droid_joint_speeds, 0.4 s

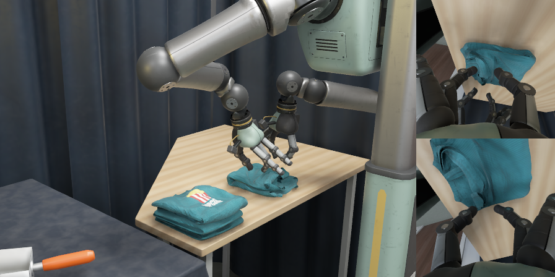R joints -10 19 -47 127 4 -104 60, 281 -56 836, 8 -1 -100, 97 -23 8, 31, tips 0 -25 145, 23 103 129, 0 23 147, -23 103 129. L joints 53 45 -92 124 -60 -25 -22, 283 69 834, -11 -35 -93, 99 2 -12, 31, tips 0 25 145, 23 -102 130, 0 -23 147, -23 -102 130. Torso joints 815. Base. Camera -550 1260 1353, 62 -73 -29, -76 -65 1

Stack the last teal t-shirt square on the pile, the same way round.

[0.02, -0.31, 0.35, -0.19, 0.06, -0.10, -0.58, 0.76, 0.000, 0.000, 0.000, 0.000, 0.000, 0.000, 0.000, 0.000, 0.000, 0.000, 0.000, 0.000, 0.09, -0.07, 0.06, -0.21, -0.06, 0.16, -0.08, 0.76, 0.000, 0.000, 0.000, 0.000, 0.000, 0.000, 0.000, 0.000, 0.000, 0.000, 0.000, 0.000, 0.000, 0.000, 0.000, 0.000]
